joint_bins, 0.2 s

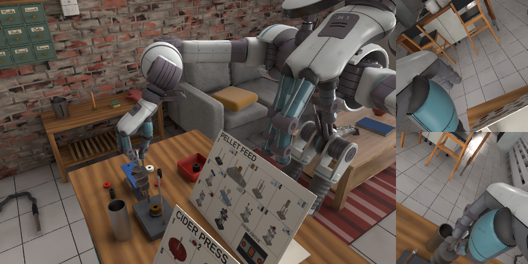R joints 117 25 -85 95 -121 81 -112, 809 48 294, 1 1 -100, 100 6 1, 0, tips 21 51 152, 34 71 155, 9 63 153. L joints 122 67 -53 92 73 -103 28, 679 524 576, 0 0 -100, -98 -19 0, 119, tips 21 14 152, 30 -130 154, 6 -130 154. Torso joints 478. Base. Camera 989 773 793, -40 -76 -51, -87 48 -3

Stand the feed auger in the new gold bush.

123 132 125 142 122 129 138 0 128 128 128 128 128 128 128 128 128 128 128 128 128 128 128 128 255 128 128 128 128 128 128 128 128 128 128 128 128 128
